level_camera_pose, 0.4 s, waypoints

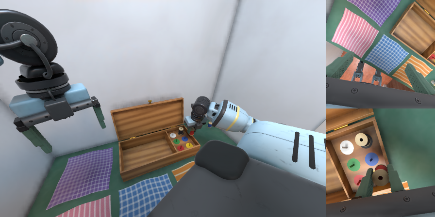R 173 474 480, -4 98 20, 96 -2 27, 29. L -224 211 202, 0 100 0, 74 0 67, 110. Base. Head -42 33. Camera 617, 0 55 84, 100 0 0
R543619370496598520596498527029 L444553301500600500574500567110 B500500500 E500500

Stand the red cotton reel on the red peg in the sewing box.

R529621357495598519594499534024 B499500500
